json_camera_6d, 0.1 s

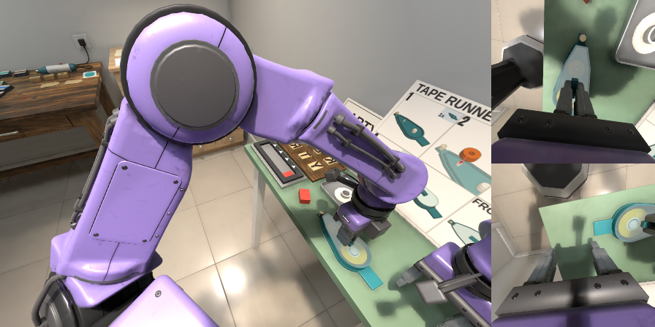R 316 242 366, 0 72 69, -41 -63 66, 65. L 235 169 481, 1 72 69, 92 -28 29, 11. Base. Camera 491, 0 -72 -69
{"right": {"position": [0.316, 0.242, 0.366], "rotation": [-0.911, 0.285, -0.296, -0.411, -0.631, 0.658], "gripper": 0.065}, "left": {"position": [0.235, 0.169, 0.481], "rotation": [-0.400, -0.630, 0.665, 0.916, -0.280, 0.287], "gripper": 0.011}, "base": [0.000, 0.000, 0.000]}

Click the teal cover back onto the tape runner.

{"right": {"position": [0.316, 0.242, 0.365], "rotation": [-0.912, 0.285, -0.295, -0.410, -0.632, 0.657], "gripper": 0.065}, "left": {"position": [0.235, 0.166, 0.478], "rotation": [-0.401, -0.631, 0.664, 0.916, -0.279, 0.288], "gripper": 0.000}, "base": [0.000, 0.000, 0.000]}
